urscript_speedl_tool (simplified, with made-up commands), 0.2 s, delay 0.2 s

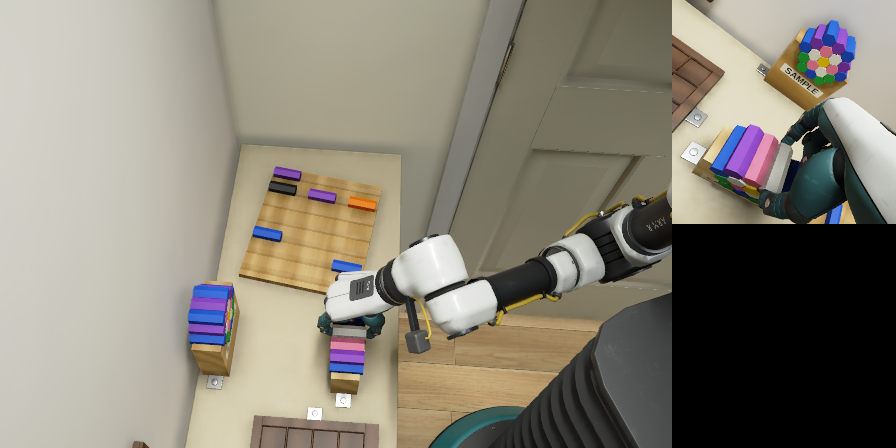R 40 935 388, -1 100 -3, -100 0 6, 33, tips 15 13 125, 15 77 125, 6 44 65, -10 42 57, -22 41 52. Camera 1040, 2 85 53, 100 -2 0

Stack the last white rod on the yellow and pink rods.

speedl(in_tool([0.000, 0.000, 0.000, 0.00, 0.00, 0.00]), a=5)
rq_move(140)
set_thumb([0.000, -0.013, 0.000])
set_index([-0.001, 0.025, 0.000])
set_middle([0.000, -0.003, 0.017])
set_ring([0.000, 0.001, 0.007])
set_little([-0.001, 0.000, 0.012])
